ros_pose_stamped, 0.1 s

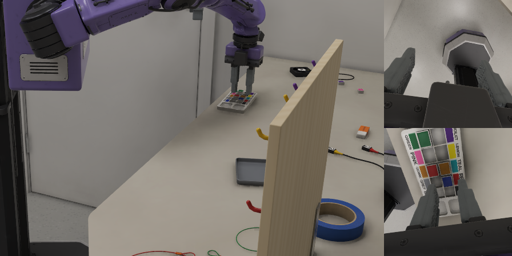R 549 32 45, 0 0 -100, 91 -41 0, 30. L 439 276 201, 0 0 -100, 0 -100 0, 94. Base. Camera 241 -1575 598, 10 92 -38, 99 -9 4
right_pose: {position: {x: 0.5491, y: 0.0322, z: 0.0450}, orientation: {x: 0.840, y: 0.542, z: 0.000, w: 0.000}}
right_gripper: {position: 0.0301}
left_pose: {position: {x: 0.4390, y: 0.2764, z: 0.2013}, orientation: {x: -1.000, y: 0.000, z: 0.000, w: 0.000}}
left_gripper: {position: 0.0940}
base: {forward: 0.0000, left: 0.0000, turn_left: 0.000}

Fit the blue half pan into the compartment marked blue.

right_pose: {position: {x: 0.5492, y: 0.0323, z: 0.0309}, orientation: {x: 0.840, y: 0.543, z: 0.001, w: 0.000}}
left_pose: {position: {x: 0.4391, y: 0.2761, z: 0.2013}, orientation: {x: -1.000, y: 0.000, z: 0.000, w: 0.000}}
base: {forward: 0.0002, left: 0.0000, turn_left: 0.000}
